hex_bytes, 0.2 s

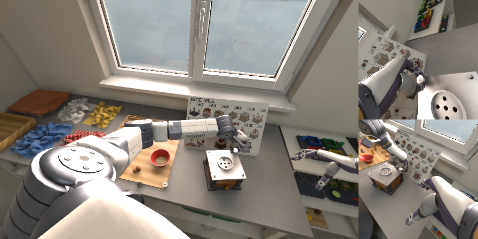R 469 531 278, -43 90 -8, -17 0 99, 96, tips 15 -12 123, 21 106 124, 4 106 125, -13 107 122, -28 104 102. L 273 624 441, 0 100 0, -89 0 -46, 20, tips 15 -28 125, 24 -63 126, 6 -63 126, -9 -40 66, -21 -39 60. Base. Camera 754, 0 69 72, 100 0 0

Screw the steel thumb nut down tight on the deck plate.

8008008008008008000008008008008008008008008008008008008008008008008018057FD8017FE891F9D8286DD77D7E88887C37FA8867B07FA7FA7E08048007E6800800800
